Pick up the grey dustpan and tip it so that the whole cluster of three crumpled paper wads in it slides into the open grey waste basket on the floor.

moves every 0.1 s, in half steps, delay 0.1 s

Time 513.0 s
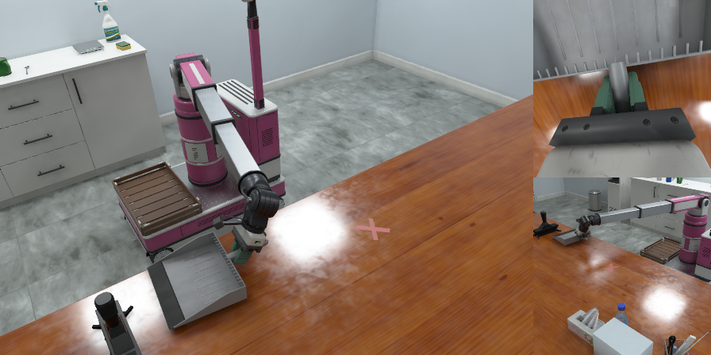C534 R463725476456587479456500590022e476682511

R504516489
R501506496
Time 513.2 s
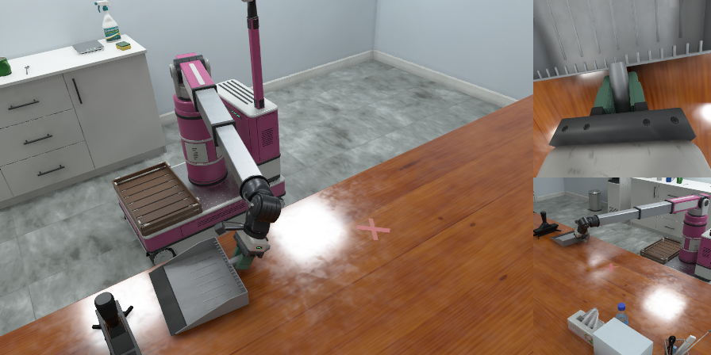C534 R464728474456587478456500590022e477686508

hold
hold
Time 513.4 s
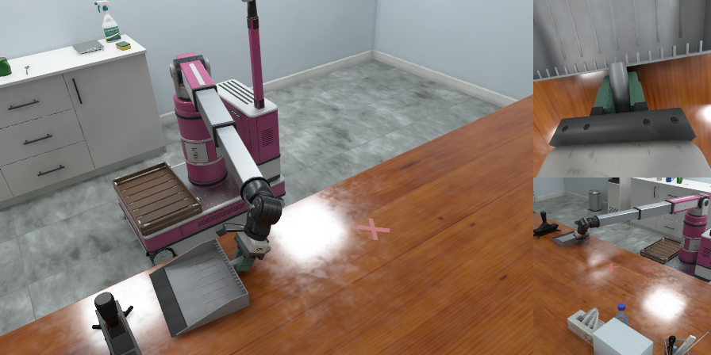C534 R464728474456587478456500590022e477686508

hold
R498498499500500500540
R498498499500500500540
R498498499499500502540
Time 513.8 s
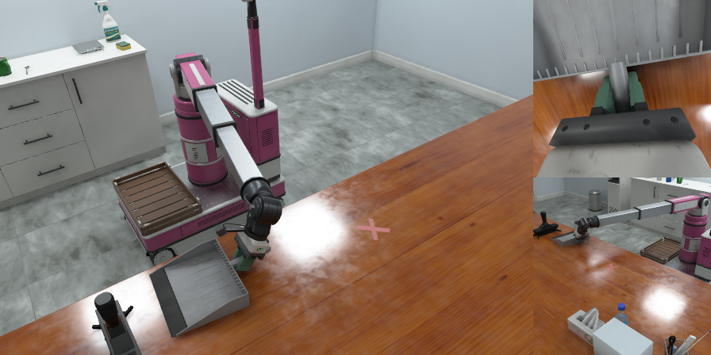C534 R464728474456587478456500590022e477686508

R497498501499500502540
R497498501500500500532
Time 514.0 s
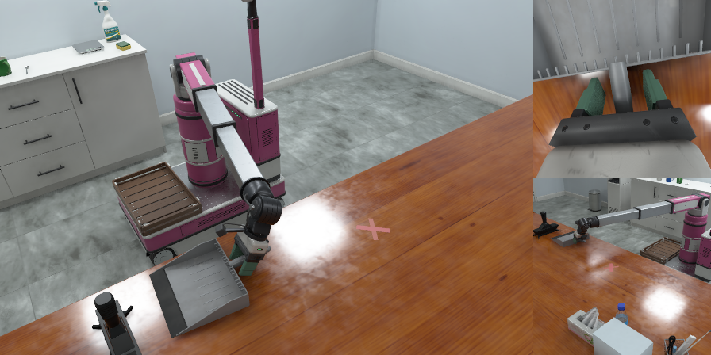C534 R464728473456587478456500590062e477686508

hold
hold
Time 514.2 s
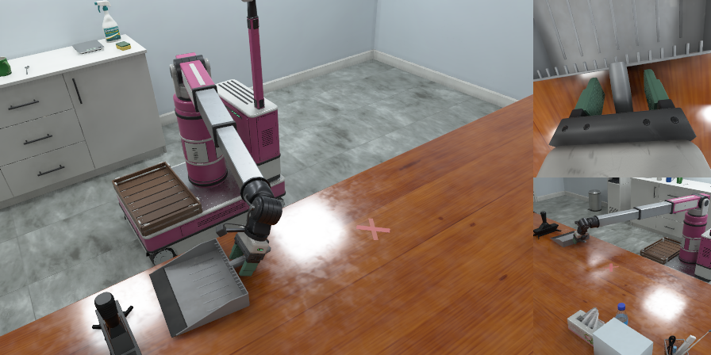C534 R464728474456587478456500590076e477686508

hold
R499494502
R503484503
